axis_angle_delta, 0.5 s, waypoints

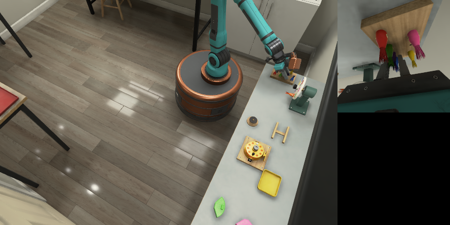R 543 -184 842, 65 -7 -76, 11 99 0, 24. Base. Camera 330 -1342 1952, -26 46 -85, 89 45 -3

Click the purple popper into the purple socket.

position: 0.0 0.0 -0.1; rotation: -0.12 -0.22 0.97 0.5; gripper: 0.4
